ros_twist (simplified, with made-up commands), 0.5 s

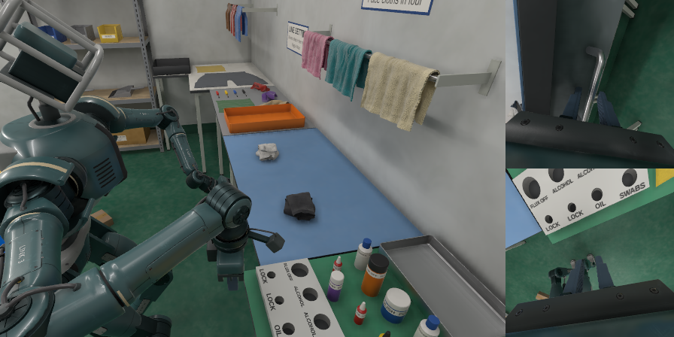R 416 -375 959, 1 8 -100, -18 -98 -8, 22. L 526 223 713, 82 0 -57, -57 0 -82, 30. Base. Camera 369 -776 1472, 18 83 -52, 98 -22 0

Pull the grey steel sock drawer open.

right_twist: {linear: {x: 0.000, y: 0.000, z: 0.000}, angular: {x: 0.00, y: 0.00, z: 0.00}}
right_gripper: {position: 0.022}
left_twist: {linear: {x: 0.007, y: -0.001, z: -0.004}, angular: {x: 0.00, y: 0.00, z: 0.00}}
left_gripper: {position: 0.030}
cmd_vel: {linear: {x: 0.000, y: 0.000}, angular: {z: 0.000}}
